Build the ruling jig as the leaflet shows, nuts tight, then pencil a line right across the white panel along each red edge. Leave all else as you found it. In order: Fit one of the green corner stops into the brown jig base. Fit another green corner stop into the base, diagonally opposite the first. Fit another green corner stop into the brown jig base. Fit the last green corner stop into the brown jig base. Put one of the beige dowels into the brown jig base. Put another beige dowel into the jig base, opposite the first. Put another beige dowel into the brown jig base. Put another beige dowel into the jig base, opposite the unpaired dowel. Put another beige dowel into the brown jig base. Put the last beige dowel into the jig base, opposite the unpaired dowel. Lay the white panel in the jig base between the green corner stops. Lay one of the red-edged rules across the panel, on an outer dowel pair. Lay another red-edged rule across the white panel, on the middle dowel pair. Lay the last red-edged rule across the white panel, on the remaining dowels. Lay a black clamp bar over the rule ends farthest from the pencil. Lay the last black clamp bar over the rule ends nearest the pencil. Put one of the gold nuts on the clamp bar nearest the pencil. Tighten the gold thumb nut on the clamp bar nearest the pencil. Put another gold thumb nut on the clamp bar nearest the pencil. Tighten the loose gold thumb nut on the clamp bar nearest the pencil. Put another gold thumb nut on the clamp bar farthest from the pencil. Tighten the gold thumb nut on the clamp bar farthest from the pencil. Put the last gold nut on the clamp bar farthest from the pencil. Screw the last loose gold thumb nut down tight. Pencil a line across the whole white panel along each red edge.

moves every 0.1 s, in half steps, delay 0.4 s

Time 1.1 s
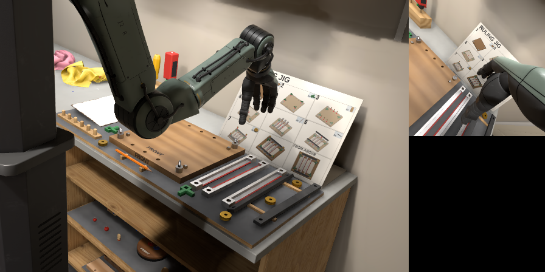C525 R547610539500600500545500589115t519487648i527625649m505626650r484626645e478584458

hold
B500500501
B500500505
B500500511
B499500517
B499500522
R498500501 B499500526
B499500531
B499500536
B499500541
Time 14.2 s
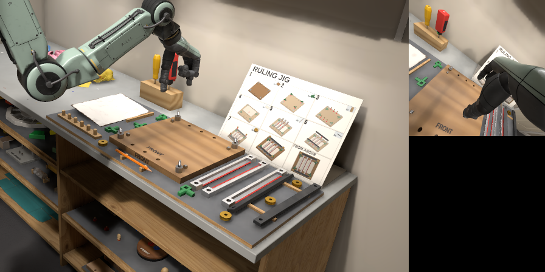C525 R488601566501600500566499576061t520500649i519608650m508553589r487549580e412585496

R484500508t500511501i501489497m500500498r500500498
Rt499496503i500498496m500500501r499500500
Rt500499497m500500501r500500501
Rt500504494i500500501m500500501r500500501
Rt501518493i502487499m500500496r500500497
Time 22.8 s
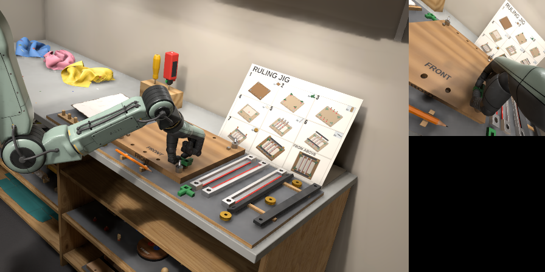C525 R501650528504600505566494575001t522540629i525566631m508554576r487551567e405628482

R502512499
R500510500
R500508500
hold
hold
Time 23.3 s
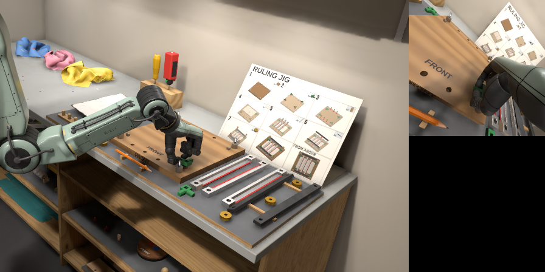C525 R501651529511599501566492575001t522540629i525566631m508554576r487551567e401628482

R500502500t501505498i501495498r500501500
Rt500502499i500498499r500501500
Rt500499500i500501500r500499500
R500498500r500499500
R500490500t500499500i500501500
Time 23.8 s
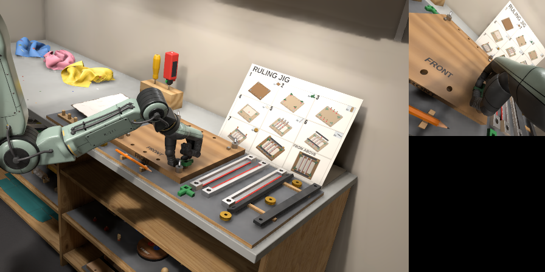C525 R501652529511599501566492575001t522540629i525566631m508554576r487551567e401628482

R495478503t500498500i500502500
R476466521500492502500t500497500i499505500m500499503r500499503
R452458544500480502500t500494501i499509500m500499508r500499506
R432462566501472504500t500491502i498511500m500498509r500498509
R419470577501470504500t500490502i499511500m500499508
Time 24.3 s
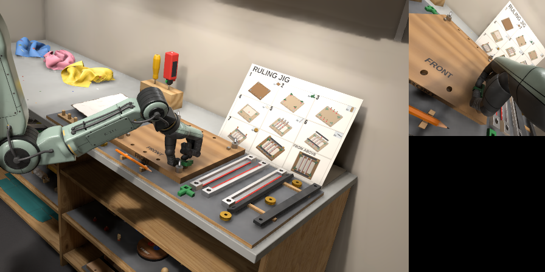C525 R501652529511599501566492575002t522539629i525567631m508554576r487551567e401628482

R412476579499468504500t500489501i499511500m500500505r500499506
R410480581501466504500t499491502i499510500m500501504
R412486581500464506500t499495500
R411490583500466506500t500499498
R411494583500466506500t501501497
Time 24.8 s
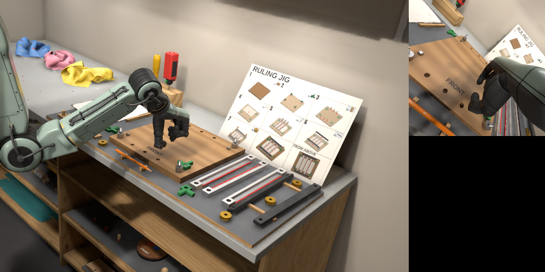C525 R487642542509600503551493586017t522530630i523580631m508552586r487548576e401628484

R409498583500466506500r500500501
R412512581501466504500
R417526576501468504500
R431538563501474504500
R450542545499480504500
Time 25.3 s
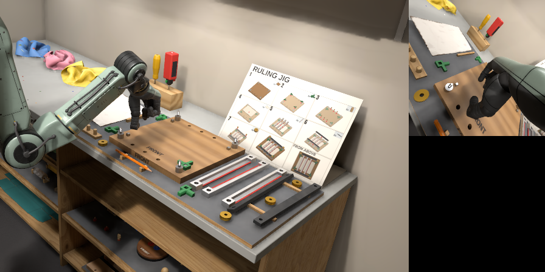C525 R463639564505600504522495597030t522522629i522590631m508553589r487548579e399628488

R473528524
hold
hold
hold
R489524501502498500500t500503500i500497499
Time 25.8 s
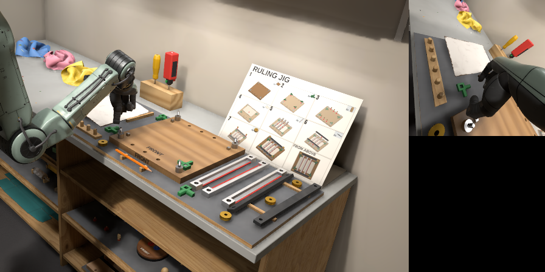C525 R443646582501600503496497600029t522523628i522590631m508553589r487548580e398628493

R479548501t500505500i500496499
R480550499i501495500
R488536499t500504500i501495500
R496526499t500503500i501495500
R500516500t500503500i500495500
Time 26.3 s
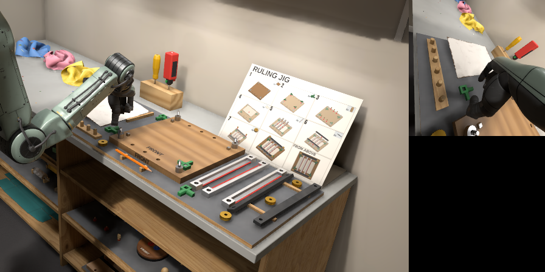C525 R442647583500600504495496600029t522523628i522590631m508553589r487548580e397628492

R500508500i500496500
Rt500502500i500496500
Rt500503500i501495500
Rt500504500
Rt500504500i501495500
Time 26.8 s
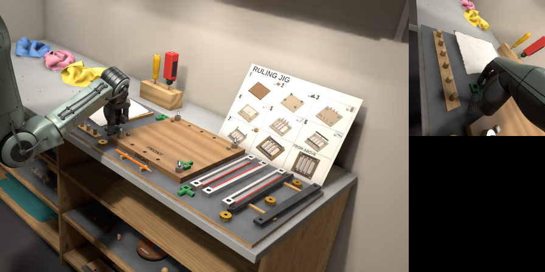C525 R438658583500600504494496600019t522529628i523582630m508553589r487548580e393629488

Rt500501500i500498500
Rt500501499i500498499m500500499r500500499
R500500500t500503499i500496498m500500496r500500497
R500490500t501506498i501494497r500500496
R504476501500502500500m500500496r500500496
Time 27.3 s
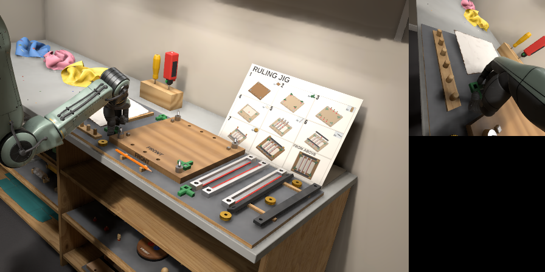C525 R438658583500600504494496600012t522533629i524575631m508553589r487548580e393629488

R521466507500518500500t500507497i501492497m500500496r500500496
R539462516500534500500m500500496r500500497
R552466521500546500500m500500496r500500497
R560472523500554500500m500500496r500501497
R562476526500558500500
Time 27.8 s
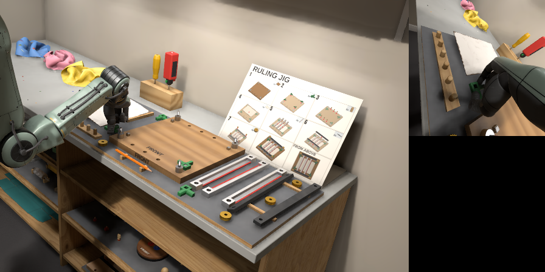C525 R438656583500600504495496600010t523534629i524575630m508553585r487548576e394629489

R562480526500558498500m500500497r500501497
R562486526500556498500
R562492526500556498500m500501497r500501498
R564494524500558498500
R562496526499558498500t501506497r500502499
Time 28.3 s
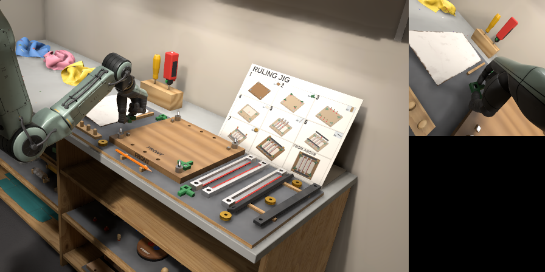C525 R453648589500600503538497592010t522535629i524575631m508553579r487549571e398628495

R562498526499556498500
R562500526499556498500
R564504526500558498500
R562508526500556498500
R549518518499544498500
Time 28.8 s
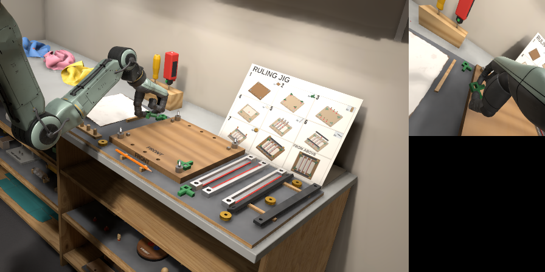C525 R470645595502600502581497559011t522535629i524575631m508554576r487550568e404624507

R532524514499530498500
R515518508499516498500
R506506501
R500502498
hold
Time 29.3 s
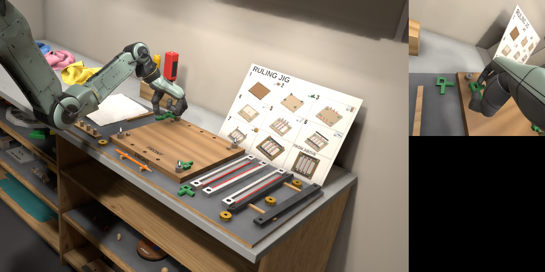C525 R486647602503600501599497513011t523535629i524575631m508554575r487552568e412616522

hold
hold
R500502502500498500500
R501504502500496500500
R502508500500496500500
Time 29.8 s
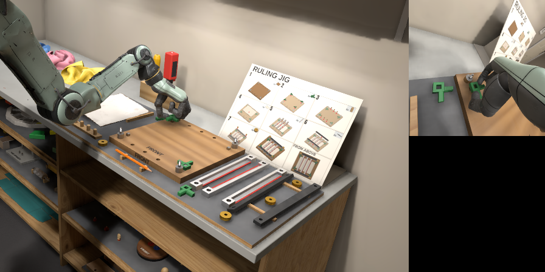C525 R488650602504600500600496506011t523535629i524575631m508554575r487552568e413614525

R500510500
R498510500
R500510500
R500508500
R500506500
hold
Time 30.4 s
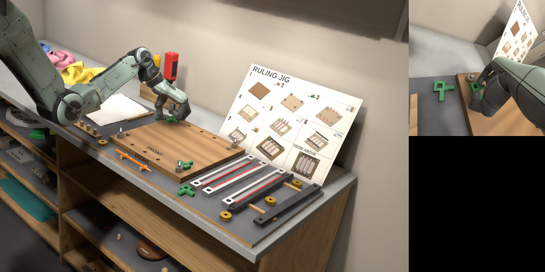C525 R488651603504600500600496508011t523535629i524575631m508554575r487552568e413614524

hold
hold
Rt500503499i501496499
R500498500t499500500i500499500
Rt500499500i500501500
